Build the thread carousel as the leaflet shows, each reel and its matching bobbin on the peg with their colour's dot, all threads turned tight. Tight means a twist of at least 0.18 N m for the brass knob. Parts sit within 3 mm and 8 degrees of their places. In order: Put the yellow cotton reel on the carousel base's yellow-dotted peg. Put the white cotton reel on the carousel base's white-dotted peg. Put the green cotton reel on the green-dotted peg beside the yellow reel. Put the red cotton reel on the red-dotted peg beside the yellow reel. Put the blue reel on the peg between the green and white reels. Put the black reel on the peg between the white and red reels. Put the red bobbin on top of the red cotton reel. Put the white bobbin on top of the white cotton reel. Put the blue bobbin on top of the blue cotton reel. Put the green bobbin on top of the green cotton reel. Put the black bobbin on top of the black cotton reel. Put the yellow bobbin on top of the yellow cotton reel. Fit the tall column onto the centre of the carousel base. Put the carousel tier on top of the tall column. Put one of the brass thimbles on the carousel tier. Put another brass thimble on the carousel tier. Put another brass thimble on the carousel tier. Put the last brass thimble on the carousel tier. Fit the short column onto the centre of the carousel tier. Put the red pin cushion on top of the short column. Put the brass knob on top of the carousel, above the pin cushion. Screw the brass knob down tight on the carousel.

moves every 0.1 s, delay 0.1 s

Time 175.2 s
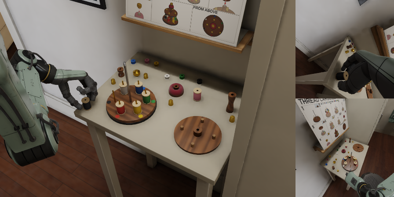C544 R428690445531591474564500577033t520530649i531582650m509583650r487549579e426629355

Rt500505500i500493500m500494500
Rt500501499i500498499m500499499
Rt500506498i500498499m499499498r500500499
Rt501510497i499497498m499497498r500500496
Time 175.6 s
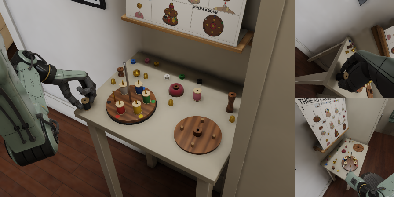C544 R428690445531591474564500577024t519533649i531576650m509577650r487549579e426629355

Rt501508498i499497499m500497499
Rr500500496
Rr500500497
Rr500500497
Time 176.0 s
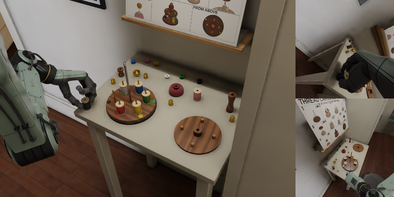C544 R428690445531591474564500577023t520535648i530576650m508578650r487549575e426629355

Rr500501497
hold
R501493500500499500500t500506499r500501497
R501486500500497500500
R505484499500493500500
